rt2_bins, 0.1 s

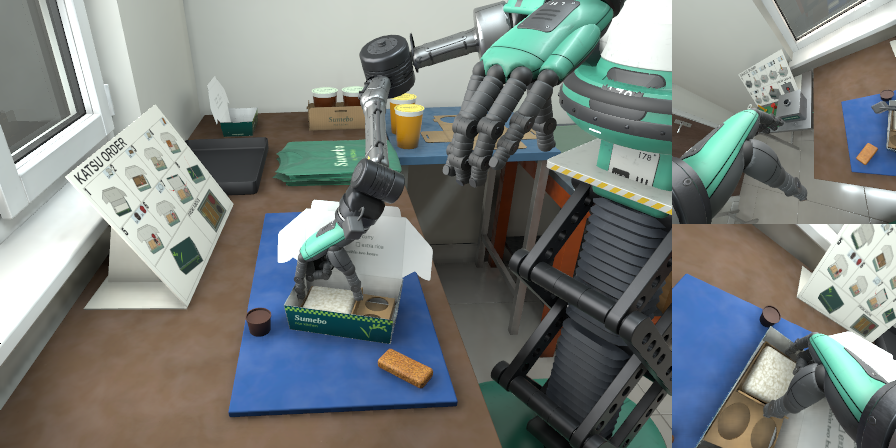R 529 -179 57, -8 10 -99, 70 -70 -13, 60, tips 14 -4 125, 15 98 126, 6 44 70, -10 42 61, -21 39 56. L 501 124 397, 0 0 -100, -100 0 0, 96, tips 15 12 123, 21 -106 124, 4 -106 125, -13 -107 122, -28 -104 102. Base. Camera 861 429 568, -44 -76 -48, -86 51 -3

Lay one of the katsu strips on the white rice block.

0 128 128 128 128 128 128 97 128 128 128 128 128 128 128 128 129 128 128 129 128 128 128 128 128 128 128 128 128 0 128 128 128 128 128 128 128 128 128 128 128 128 128 128 128 128 128 128
